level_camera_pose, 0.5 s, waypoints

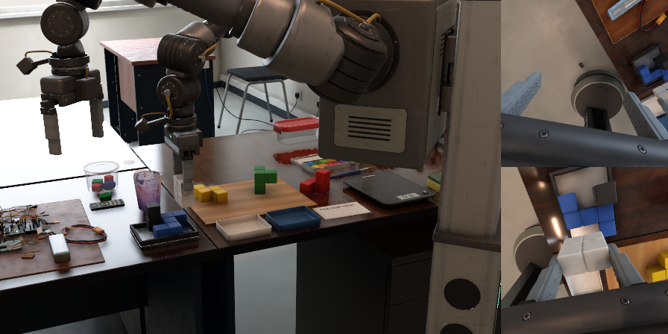R -157 485 1349, 0 100 0, -40 0 92, 60. L -319 318 1114, 0 100 0, 41 0 91, 110. Base. Camera 621, 0 32 95, 100 1 0
R461621587500600500460500592060 L420579529500600500541500591110 B500500500

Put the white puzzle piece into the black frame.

R461628587500600500460500592050
